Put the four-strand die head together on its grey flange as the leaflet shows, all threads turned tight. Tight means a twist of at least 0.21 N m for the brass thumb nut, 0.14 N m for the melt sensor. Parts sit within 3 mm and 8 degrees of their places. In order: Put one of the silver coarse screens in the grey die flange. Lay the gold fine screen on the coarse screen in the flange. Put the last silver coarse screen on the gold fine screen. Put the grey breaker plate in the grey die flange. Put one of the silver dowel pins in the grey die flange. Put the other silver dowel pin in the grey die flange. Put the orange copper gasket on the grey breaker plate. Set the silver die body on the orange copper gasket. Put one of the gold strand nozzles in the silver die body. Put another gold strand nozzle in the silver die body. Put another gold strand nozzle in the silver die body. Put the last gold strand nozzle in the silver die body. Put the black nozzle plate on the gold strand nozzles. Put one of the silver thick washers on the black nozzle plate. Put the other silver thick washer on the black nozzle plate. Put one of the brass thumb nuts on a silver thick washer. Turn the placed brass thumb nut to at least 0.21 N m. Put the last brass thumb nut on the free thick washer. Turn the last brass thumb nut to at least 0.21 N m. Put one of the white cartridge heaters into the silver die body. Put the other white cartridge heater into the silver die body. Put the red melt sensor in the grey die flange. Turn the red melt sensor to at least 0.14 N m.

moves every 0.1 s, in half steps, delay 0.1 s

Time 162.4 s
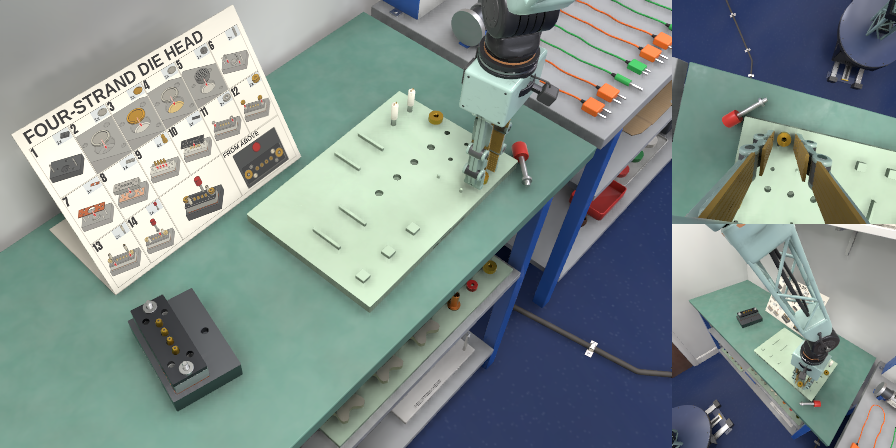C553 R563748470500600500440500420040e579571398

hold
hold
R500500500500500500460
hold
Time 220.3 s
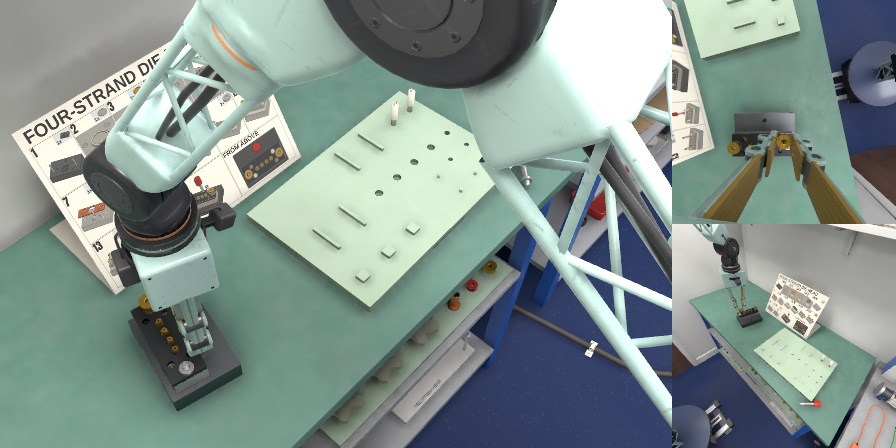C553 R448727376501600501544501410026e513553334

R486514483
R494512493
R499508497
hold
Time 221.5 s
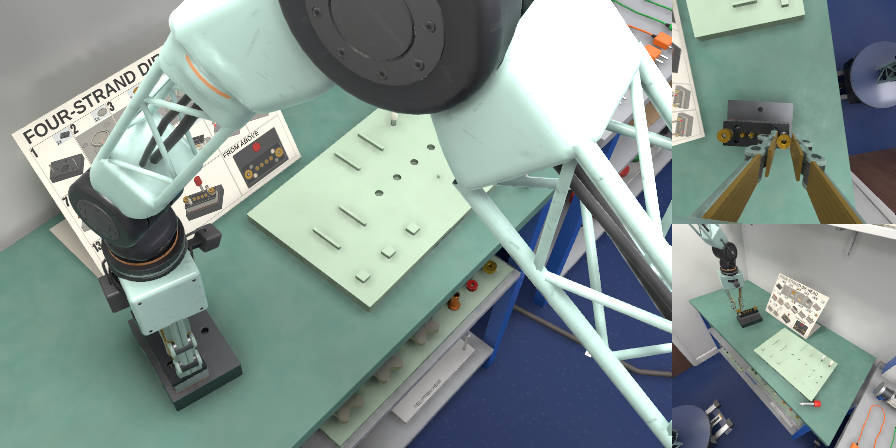C553 R445733372501600500547500412026e508556333

R500510500
R500508500501500503500
hold
hold
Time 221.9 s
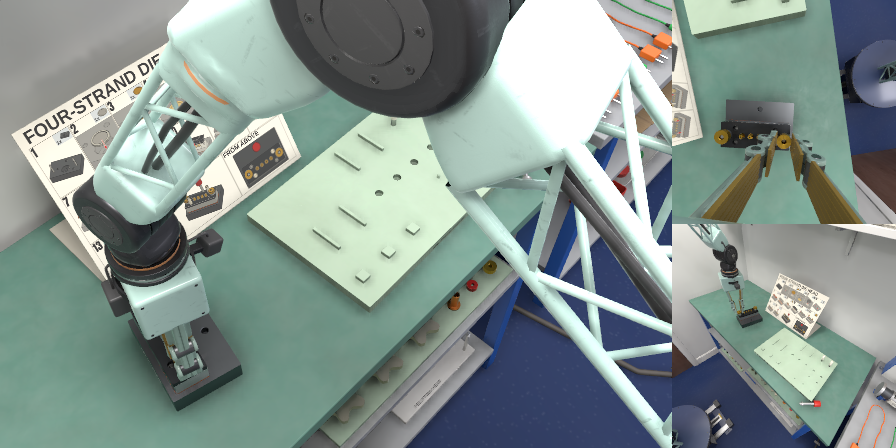C553 R445735372499600500547500412026e507557334

R500504500501534498500
R500504500500568500500
R500504500500584500500
R500504500499586502500
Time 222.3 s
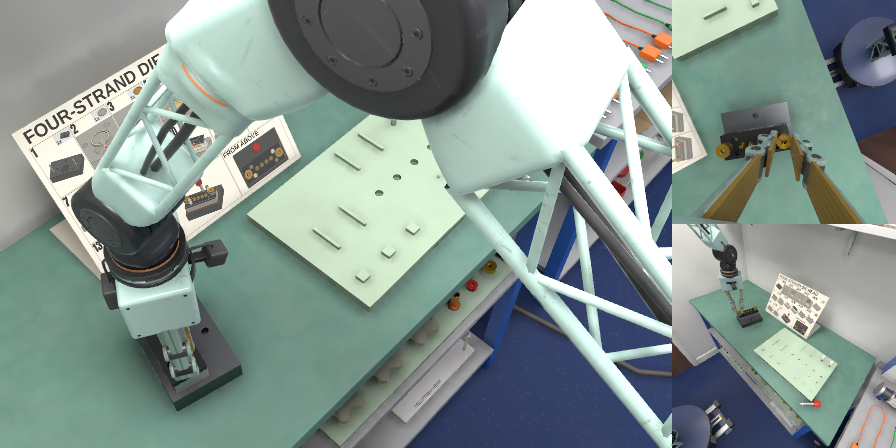C553 R445735372500600500519500402026e507557333

R500504500500586500500
R500504500499586502500
R500504500500584500500
R500504500500584500500
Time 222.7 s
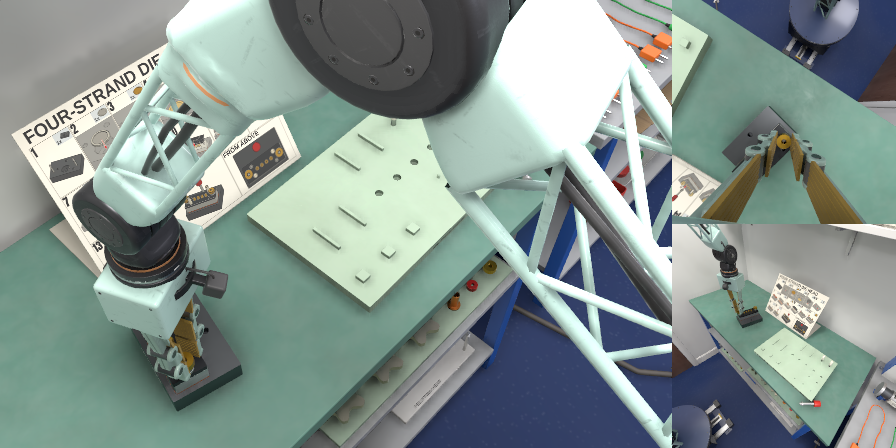C553 R445735372500600501459500409026e507557333

R500504500498584499500
R500504500499586502500
R500504500499586502500
R500504500500584500500
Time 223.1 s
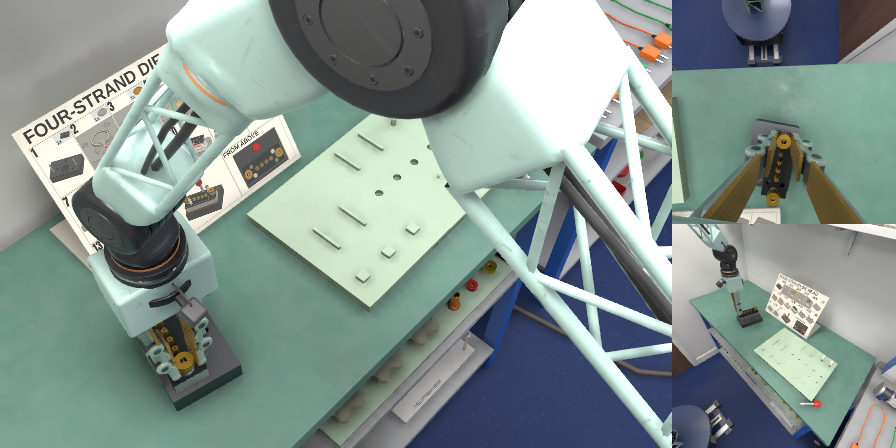C553 R445735372500600501414500448026e507557334

R500504500498584499500
R500502500500586500500
R500502500499586502500
R500502500500584500500
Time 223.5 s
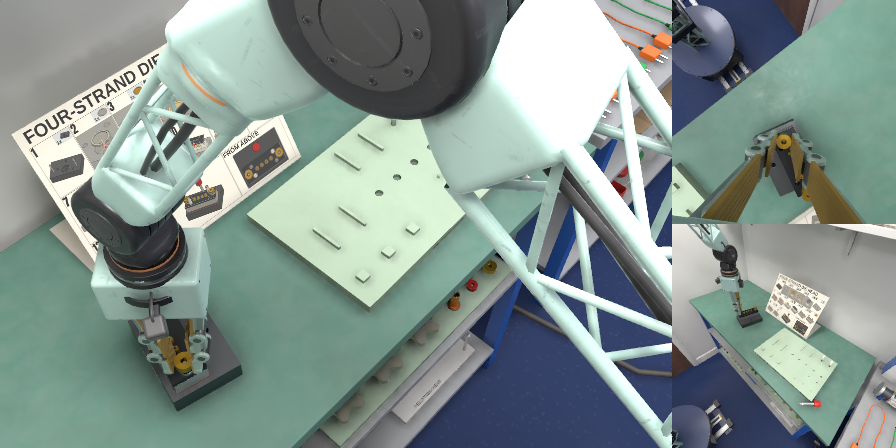C553 R445735372500600501400500506026e507558333

R500502500499584502500
R500502500500584500500
R500502500500584500500
R500502500500584500500
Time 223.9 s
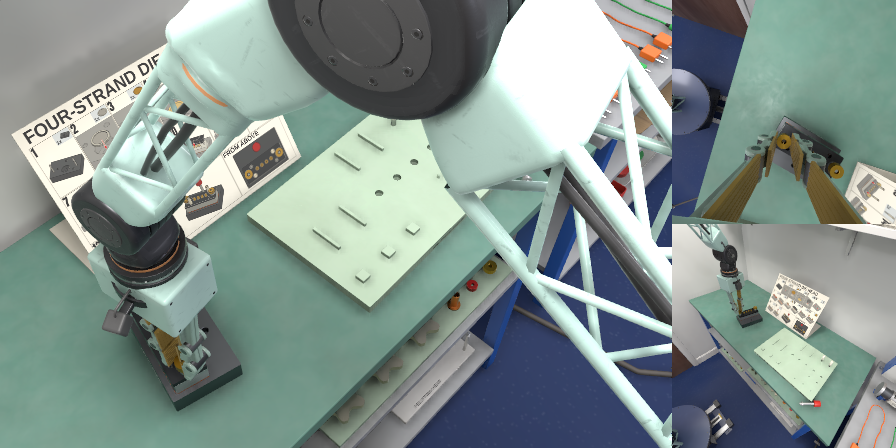C553 R444735372500600500422500562026e507558333

R500502500499584502500
R500502500499584502500
R500502500500584500500
R500502500500584500500
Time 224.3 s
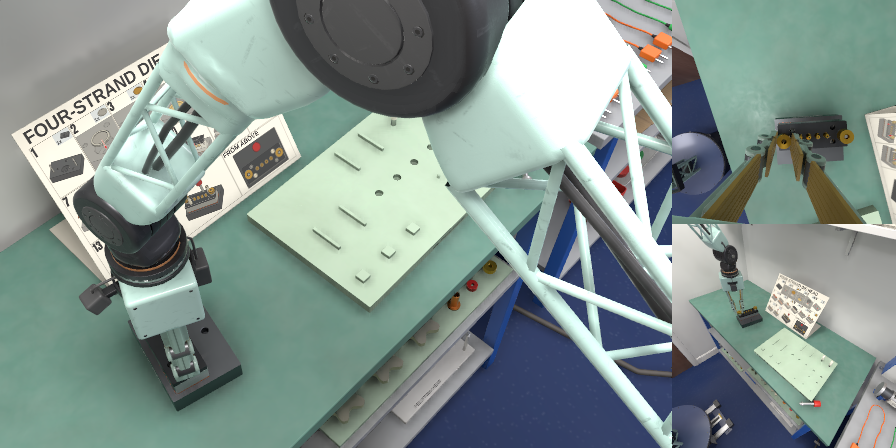C553 R444735372499600500471500596026e507557334

R500502500500584500500
R502502501499580502500
R500502500500552500500
hold
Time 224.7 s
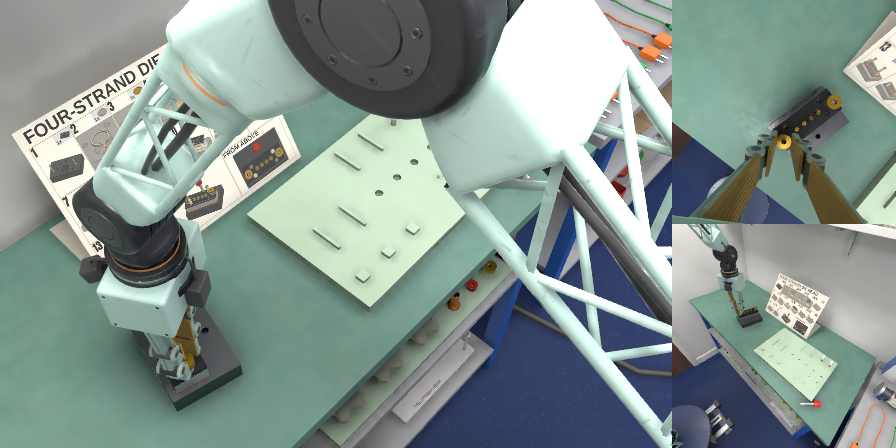C553 R444735372500600500528500596026e507558334

hold
hold
R500502500500500500510
R500502500500500500508
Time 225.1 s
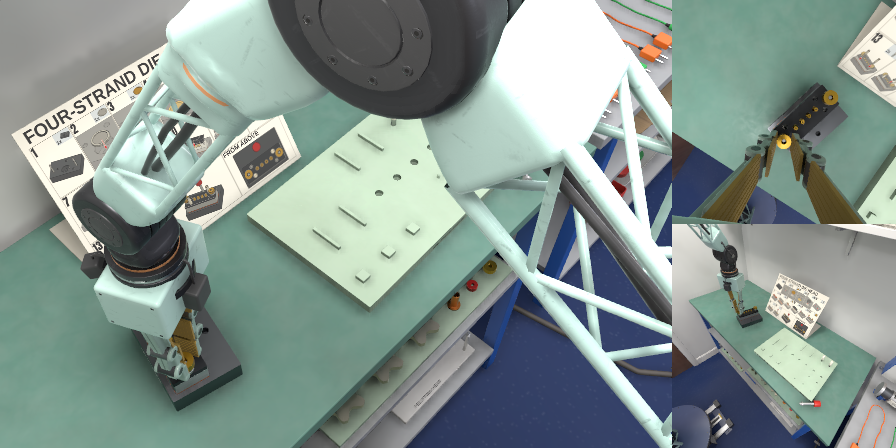C553 R444735372500600501531500595026e507557334

hold
hold
hold
hold
R500500500500480500500
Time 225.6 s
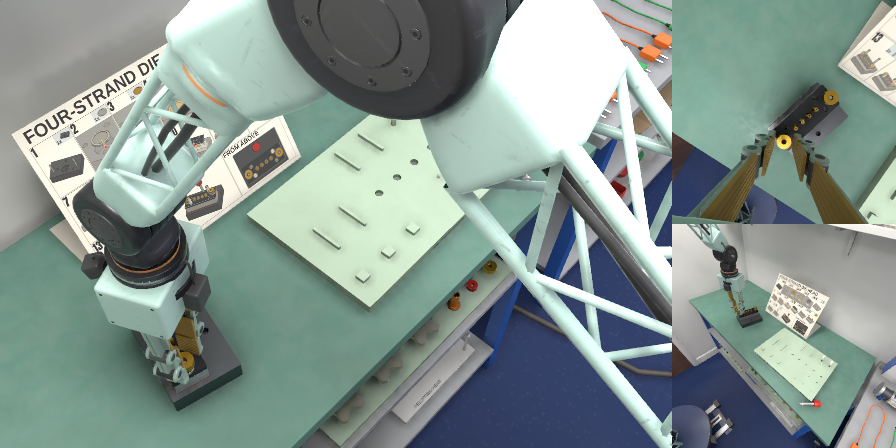C553 R444735372500600500531500595035e507558334

R500500500500446500500
R500500500500422500500
R500500500501414498500
R500500500501414498500
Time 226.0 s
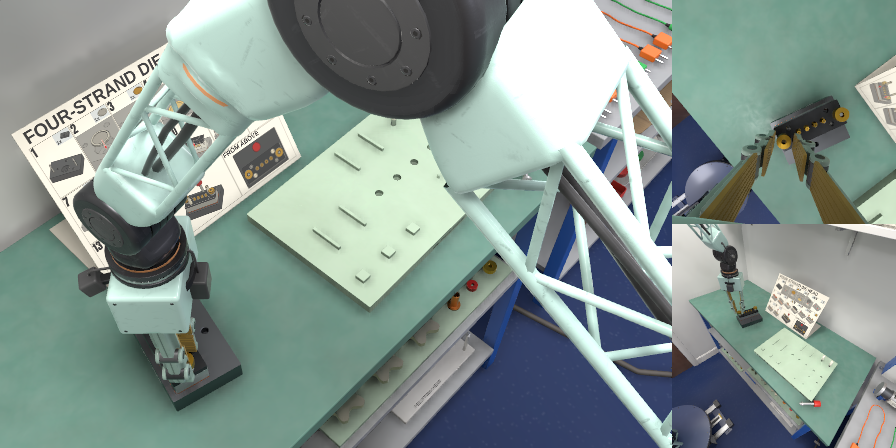C553 R444735372499600500492500600035e507558334

R500500500500414500500
R502500501500414500500
R502500501500414500500
R501500498500414500500
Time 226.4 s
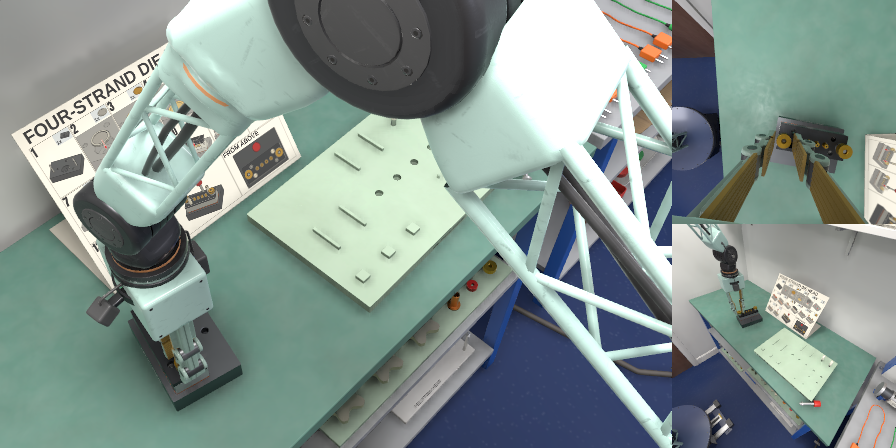C553 R445735372500600501435499576035e507558334

R500500500500412500500
R500500500500414500500
R500500500501414498500
R500500500501414498500
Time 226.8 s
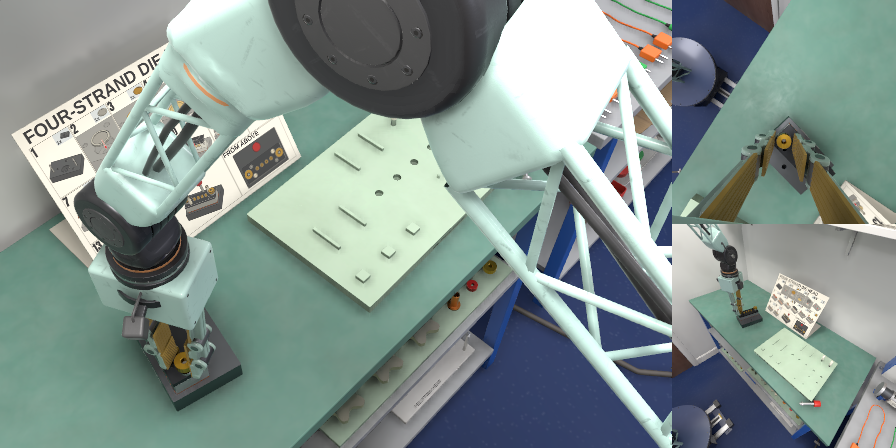C553 R445735372499600500403499524035e507558334

R498500499500414500500
R500500500500414500500
R500500500500414500500
R500500500500414500500
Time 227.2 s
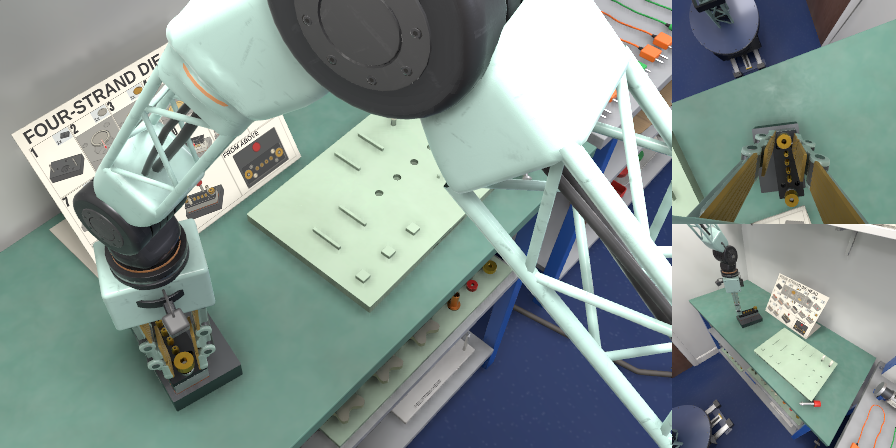C553 R445735372500600500407500462035e507558334

R500500500500414500500
R500500500500414500500
R500500500501414498500
R500500500501414498500
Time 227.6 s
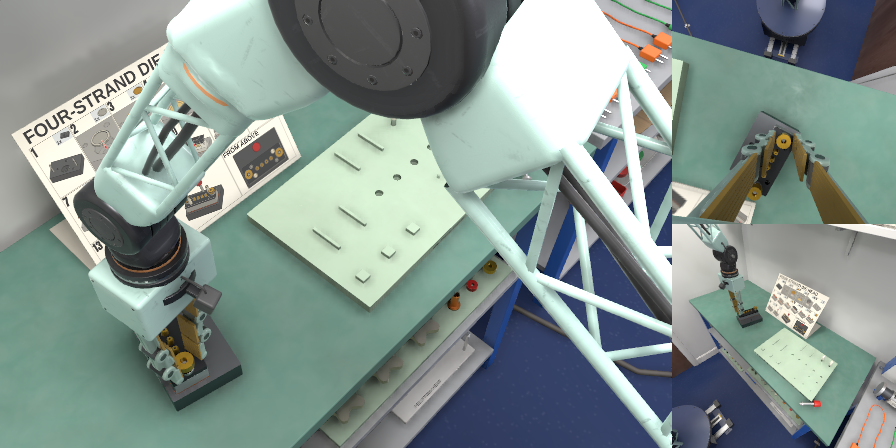C553 R445735372500600500447500415035e507558334

R500500500500414500500
R500500500500414500500
R500500500500412500500
R500500500500414500500
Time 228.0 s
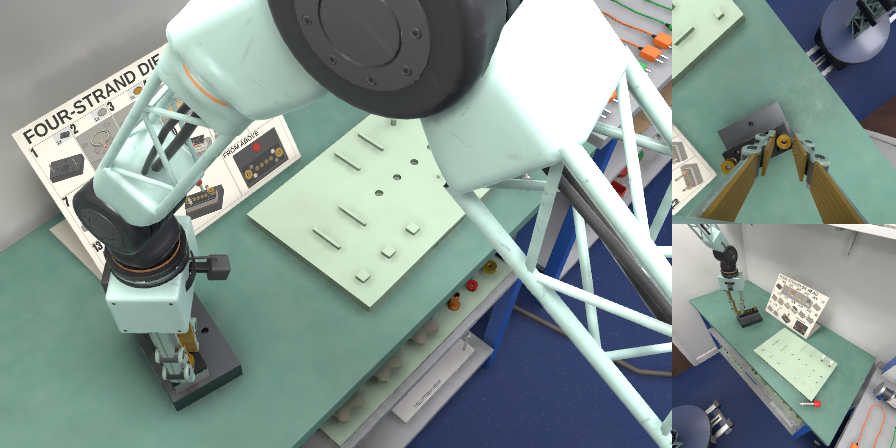C553 R445735372500600500507500400035e507558334

R500500500500414500500
R500500500500414500500
R500500500500414500500
R500500500500414500500
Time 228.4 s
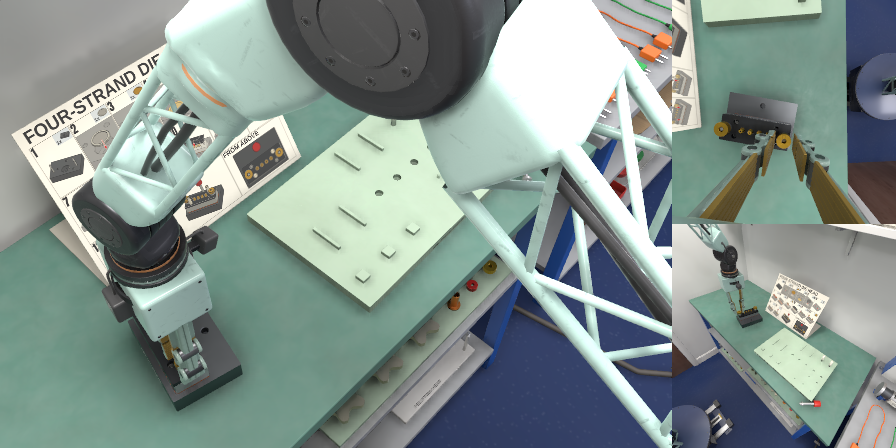C553 R445735372500600500564500423035e507558334

R500500500500414500500
R500500500500414500500
R500500500500414500500
R500500500500414500500
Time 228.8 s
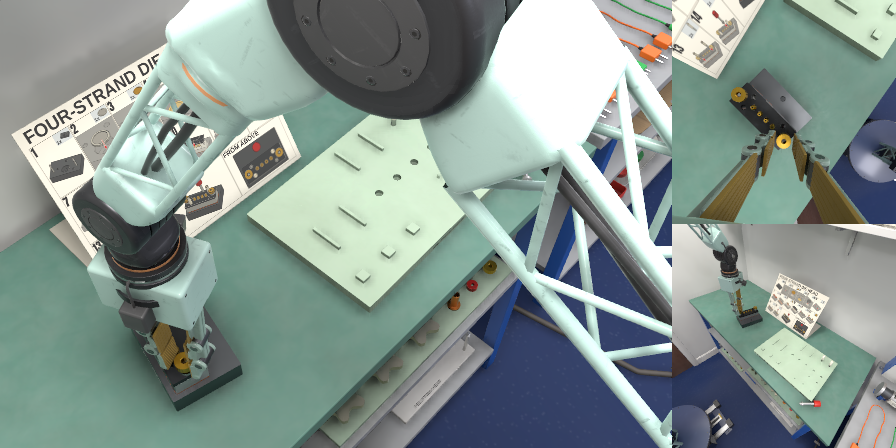C553 R445735372500600500597500475035e507558334

R500500500500414500500
R500500500500414500500
R500500500500414500500
R500500500500420500500
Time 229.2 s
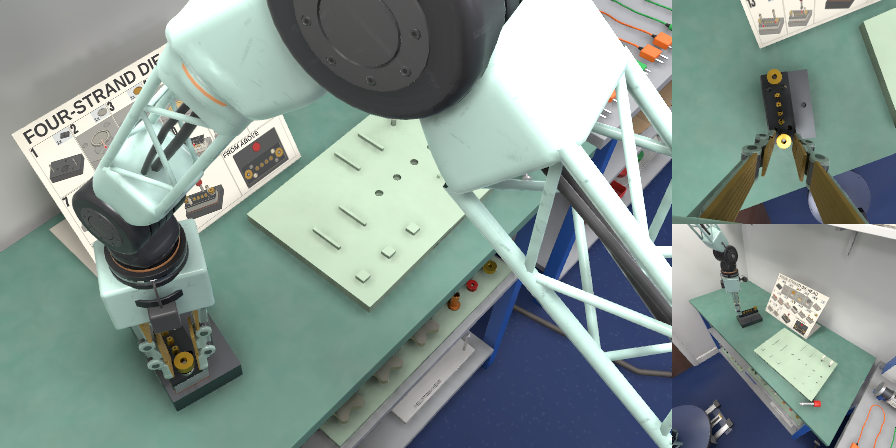C553 R445735372500600500593500536035e507558334

R500500500500452500500
hold
hold
R500500500500500500465
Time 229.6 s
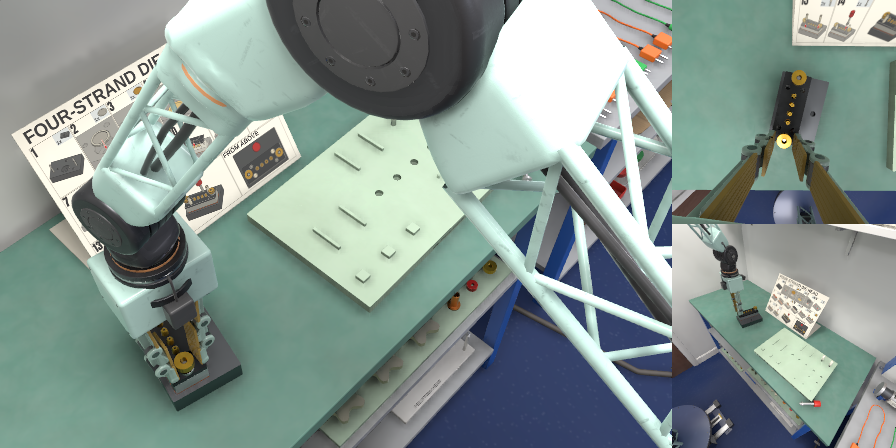C553 R445735372500600500579500562035e507558334

hold
hold
hold
hold
hold
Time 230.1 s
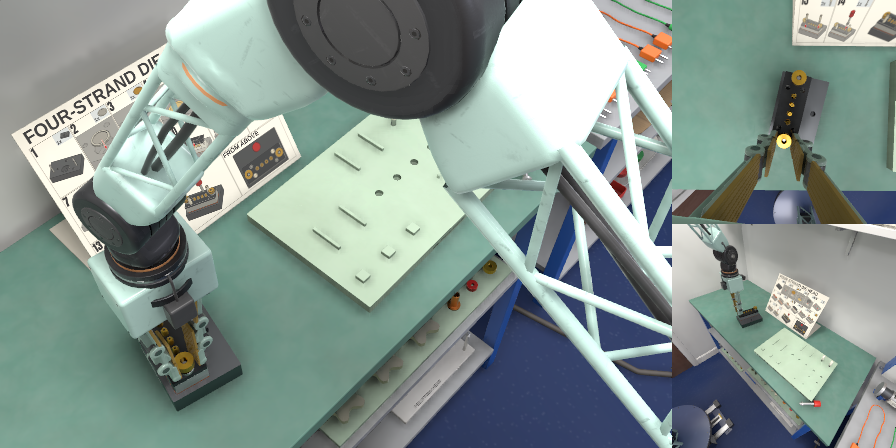C553 R445735372500600500578500562027e507558334

R500500500500508500500
R500500500500538500500
R500500500500570500500
R500500500500584500500
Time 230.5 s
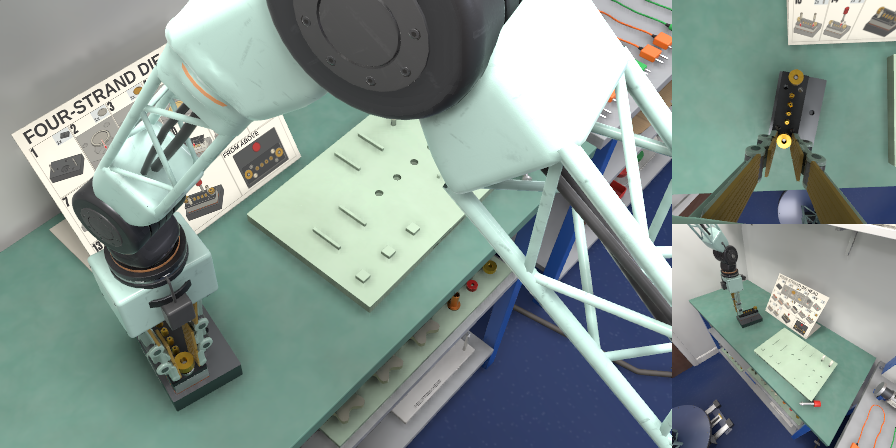C553 R445735372500600500585500553027e507558334

R500500500500586500500
R500500500500586500500
R500500500500588500500
R500500500500586500500
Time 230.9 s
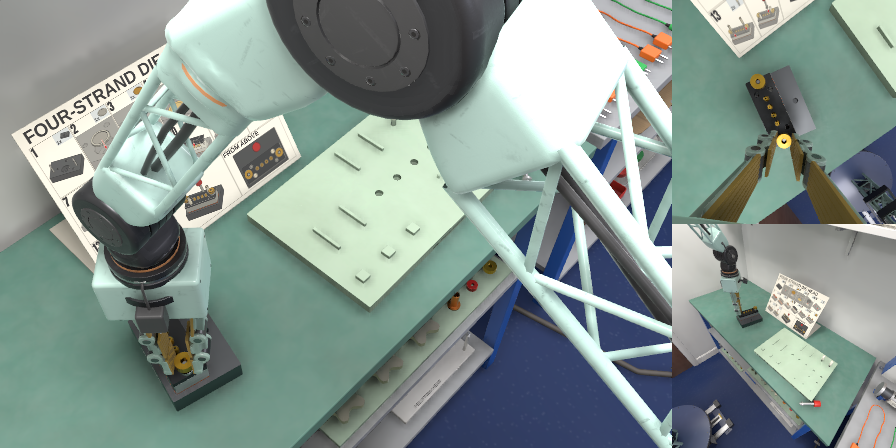C553 R445735372500600500600500495027e507558334

R500500500500586500500
R502500501500586500500
R502500501500586500500
R502500501500586500500
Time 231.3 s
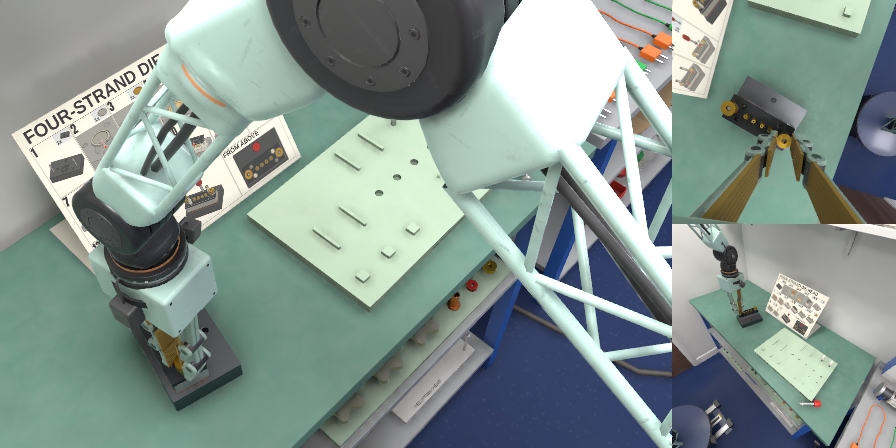C553 R445735372500600500578500437027e507558334

R502500501500586500500
R502500501500588500500
R502500501500588500500
R503500499500586500500
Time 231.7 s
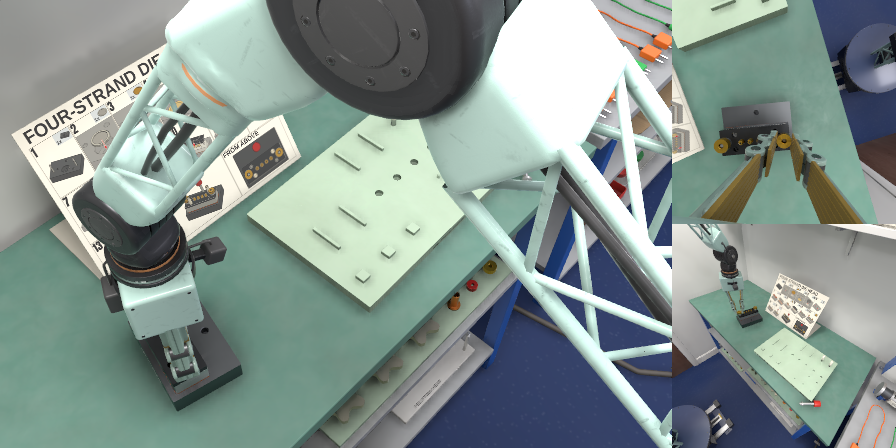C553 R444735372500600500526500403027e507558334

R503500499500586500500
R503498499500586500500
R503498499500586500500
R503498499498586499500
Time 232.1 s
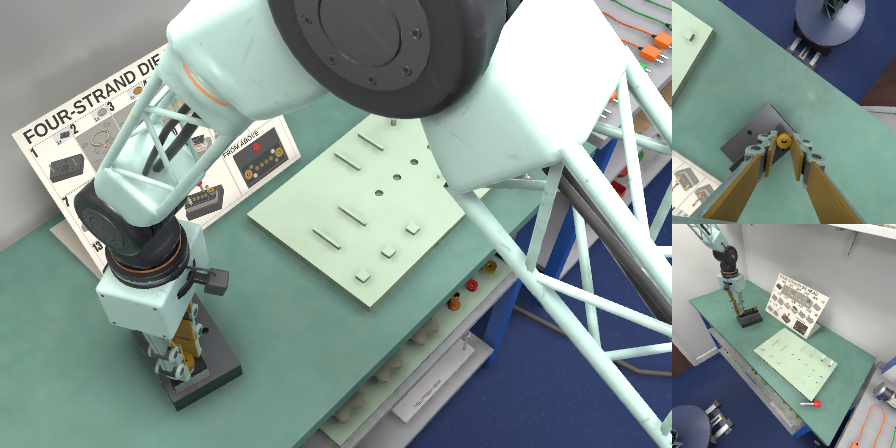C553 R445735372499600500465500406027e507558334

R503498499498586499500
R501498498498586499500
R501498498500586500500
R501498498500586500500
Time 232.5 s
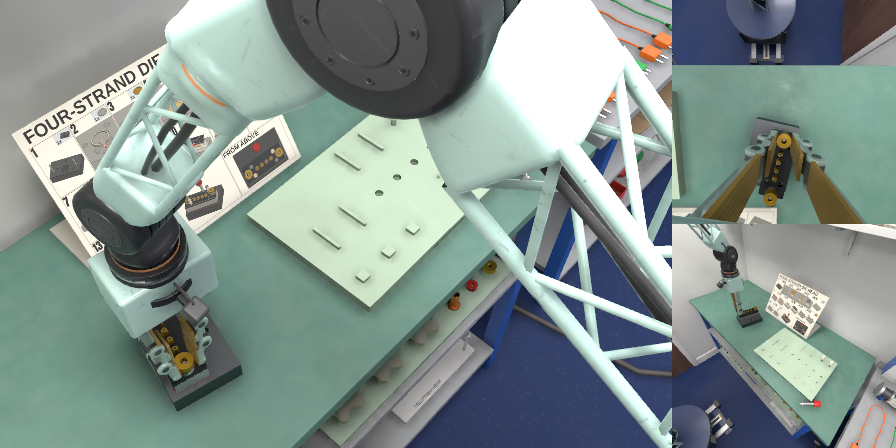C553 R445735372500600500417500445027e507558334

R501498498500586500500
R501498498500586500500
R501498498498586499500
R501498498497586501500
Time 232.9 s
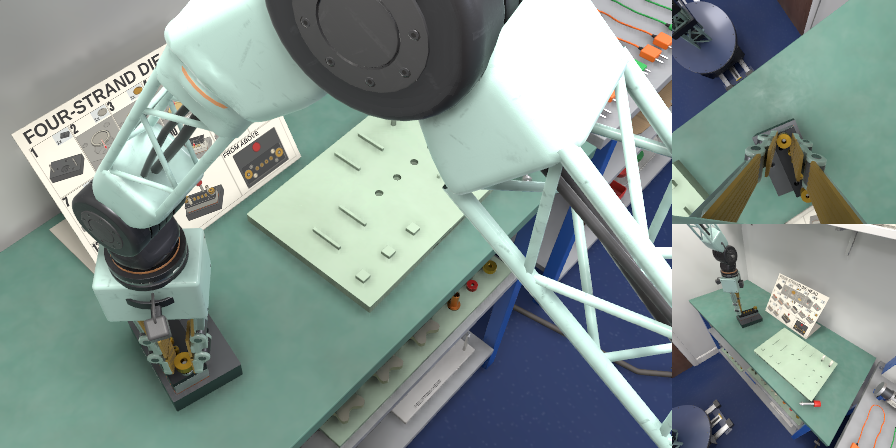C553 R445735372500600501400500504027e507558333

R501498498499586502500
R501498498500586500500
R501498498500586500500
R501498498499586502500
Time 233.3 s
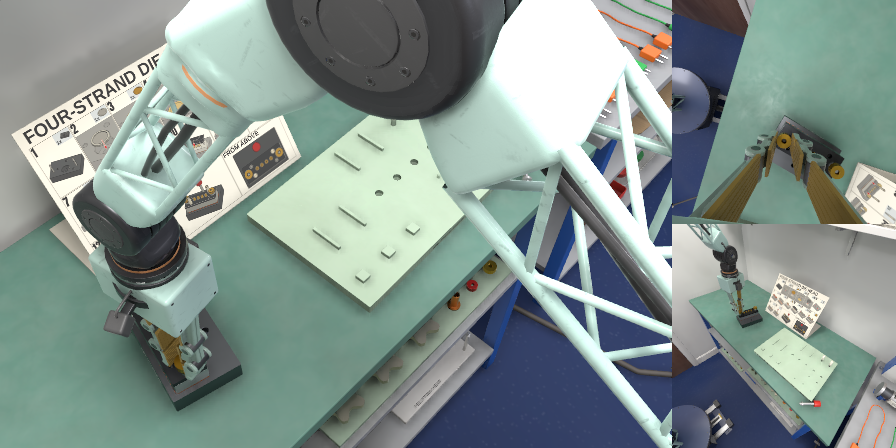C553 R445735372500600501421500562027e506558334

R501498498499586502500
R500498500500588500500
R500498500500586500500
R498498499500586500500
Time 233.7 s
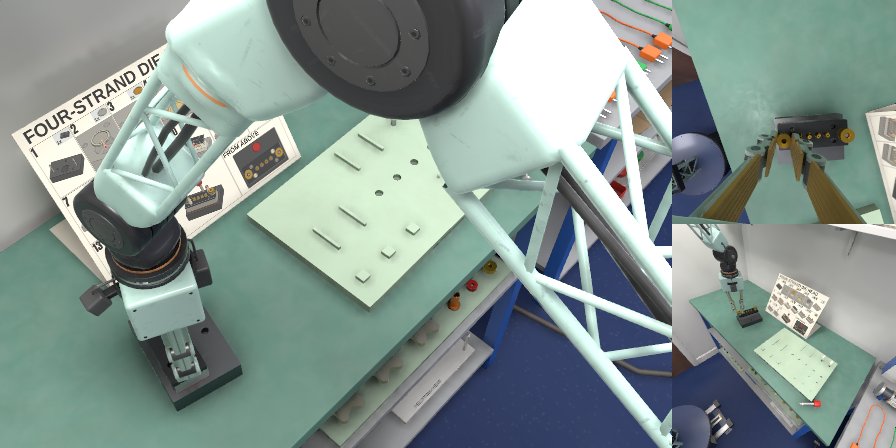C553 R445735372500600501472499596027e507558334

R500498500499584502500
R500498500499562502500
R500498500499528502500
hold
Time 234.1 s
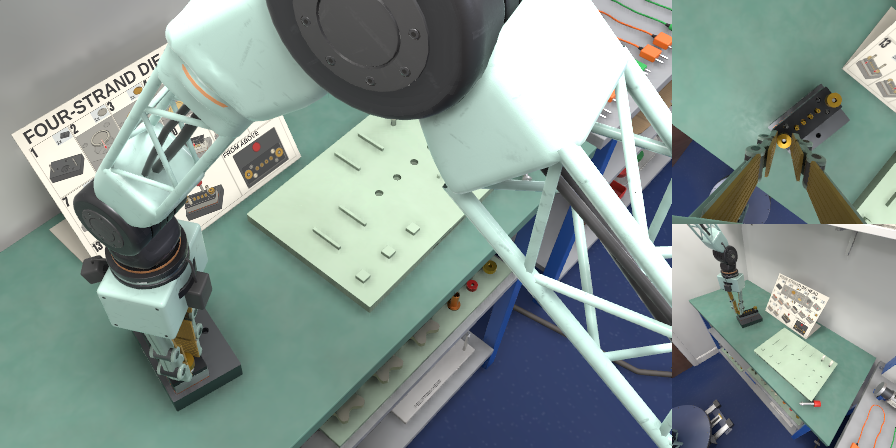C553 R445736372499600500528500596027e507558334

hold
R500498500500500500510
R500498500500500500508
hold
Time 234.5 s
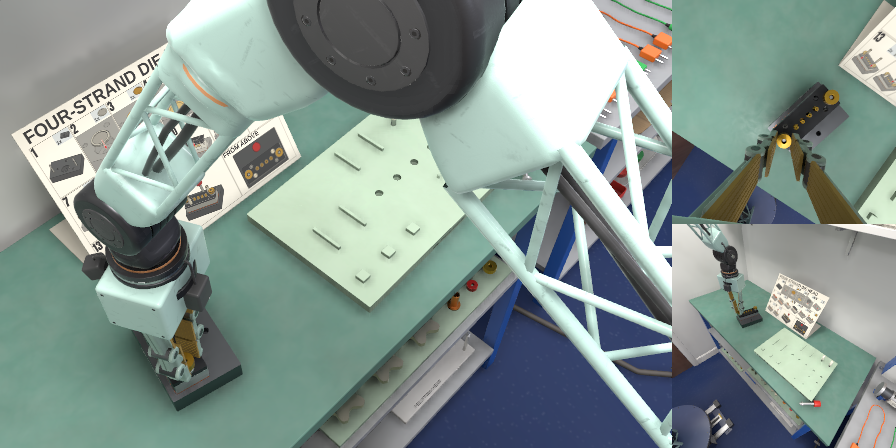C553 R445735372500600500530500595028e507558334

hold
R500500500500490500500
R500500500500458500500
R500500500500430500500
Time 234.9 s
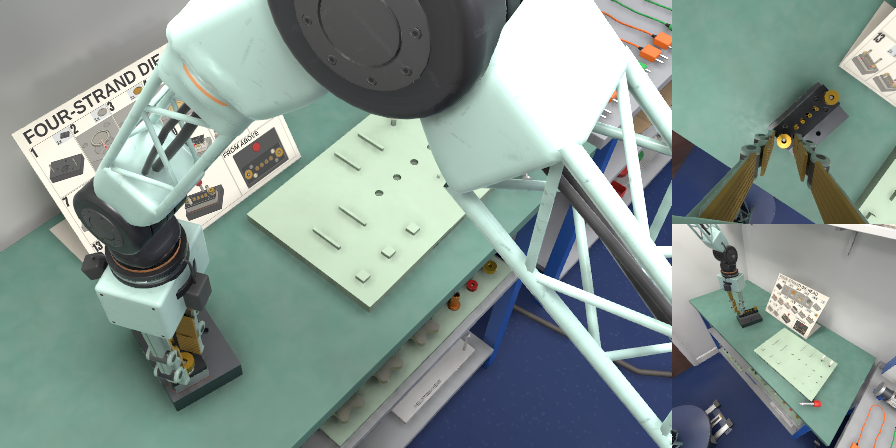C553 R445735372500600500528500596037e507558334

R500500500500416500500
R500500500500414500500
R500500500500414500500
R500500500500414500500
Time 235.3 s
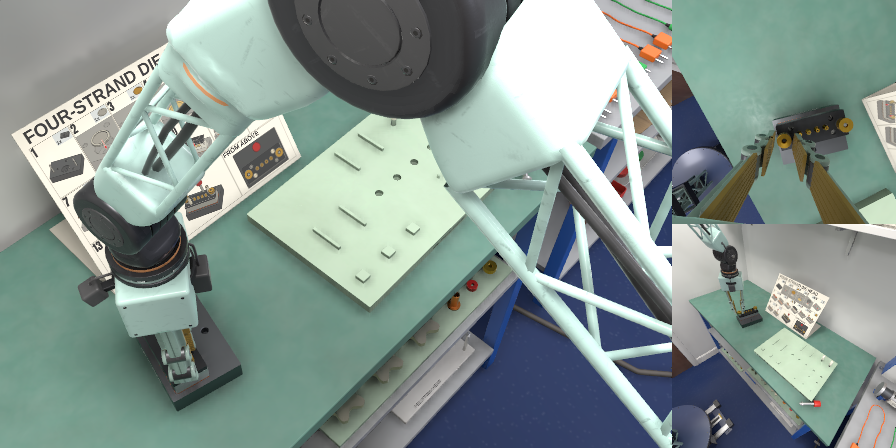C553 R445735372500600500473500596035e507558334

R500500500500414500500
R500500500500412500500
R500500500500412500500
R500500500500414500500
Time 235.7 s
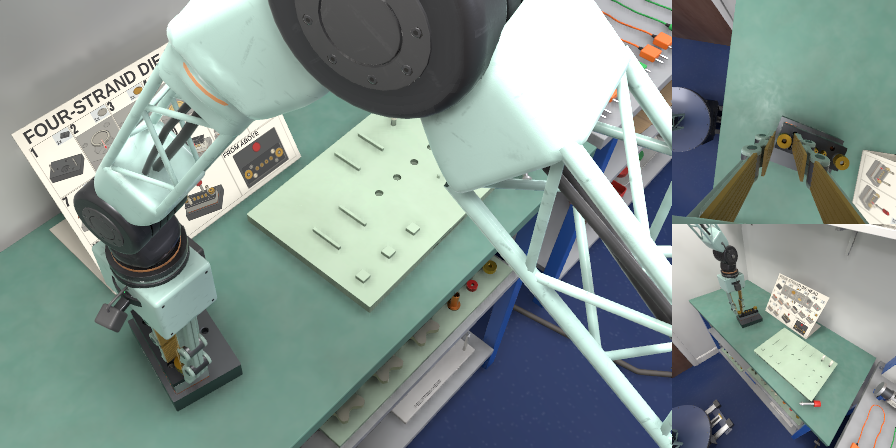C553 R445735372500600500422500562035e507558334

R500500500501414498500
R500500500501414498500
R498500499500414500500
R500500500500414500500
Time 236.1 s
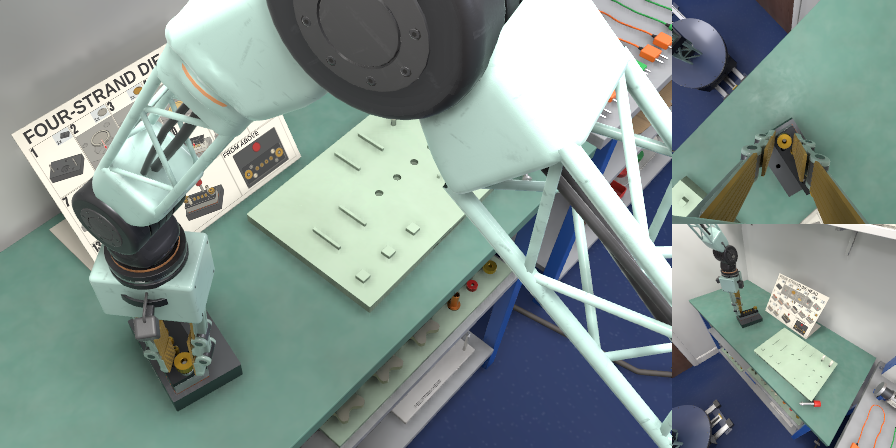C553 R445735372500600500400500504035e507558334

R500500500500414500500
R500500500500414500500
R500500500500414500500
R500500500500414500500
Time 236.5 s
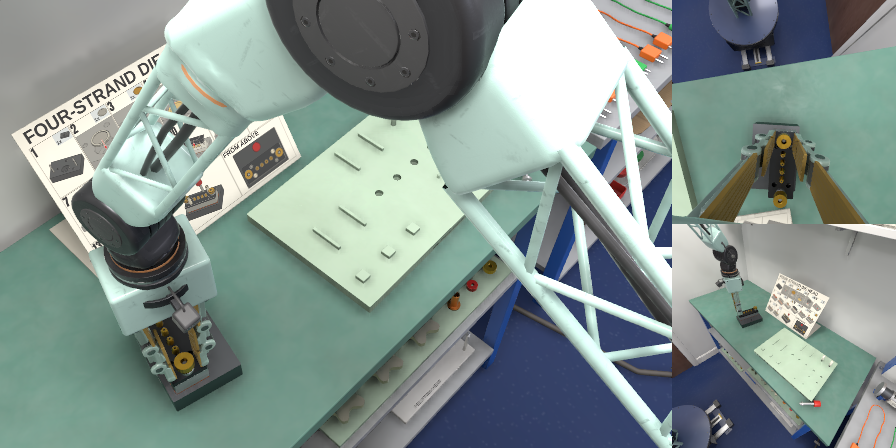C553 R445735372500600500416500445035e507558334

R500500500500414500500
R500500500500414500500
R500500500500414500500
R500500500500412500500
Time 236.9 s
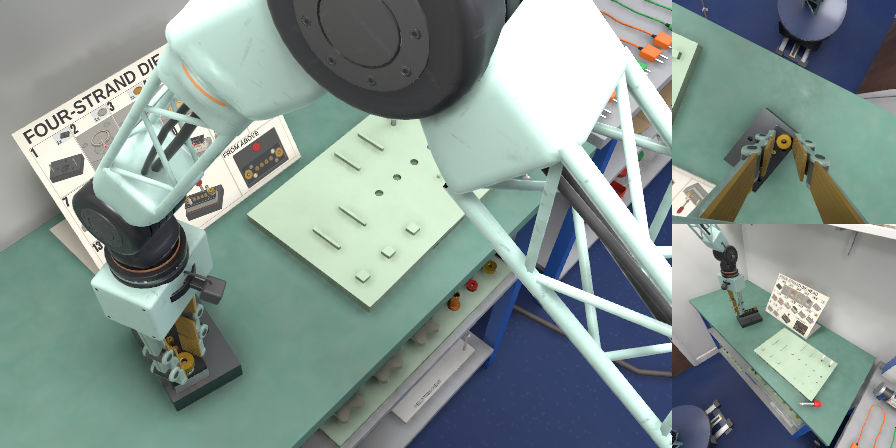C553 R445735372500600500464500407035e507558334

R500500500500412500500
R500500500500414500500
R500500500500414500500
R500500500500414500500
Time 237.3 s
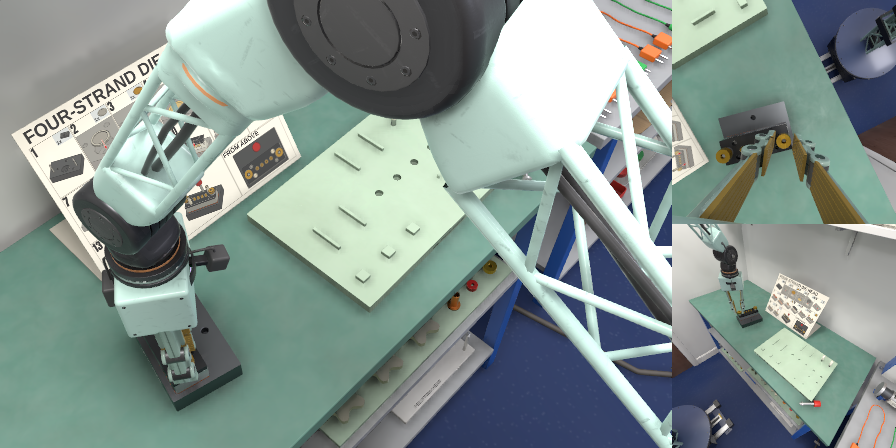C553 R445735372500600500526500403035e507558334

R500500500500414500500
R500500500500414500500
R500500500500414500500
R500500500500414500500
